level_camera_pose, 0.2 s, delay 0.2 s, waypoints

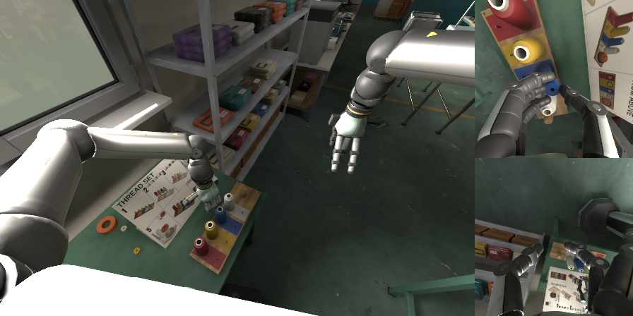R 335 427 424, 1 100 3, -16 3 -99, 34, tips 0 -27 145, 23 103 129, 0 25 147, -23 102 130. L -117 675 345, 1 100 -1, -66 1 75, 19, tips 0 17 145, 23 -9 145, 0 -20 147, -23 -11 145. Base. Camera 1649, 0 75 66, 100 0 0
R584607356501600503484503401034t500500500i500500500m500500500r500500500 L471669336501600499434501575019t500500500i500500500m500500500r500500500 B500500500

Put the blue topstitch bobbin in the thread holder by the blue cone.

Ri500499500r500501499 L479668333501600499416501554004t500492497m500513496
